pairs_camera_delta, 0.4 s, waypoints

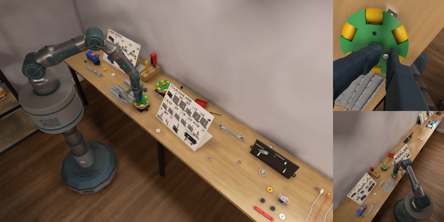R -221 -81 1800, 1 65 76, -50 66 -56, 14. Base. Camera 2235, -1 -64 -77

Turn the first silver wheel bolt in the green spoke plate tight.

position x=+2 y=-7 z=+11 rotation rx=+0.8 ry=+6.3 rz=+7.0 grip=+1 | base forward=+0 left=+0 turn_left=+0.1
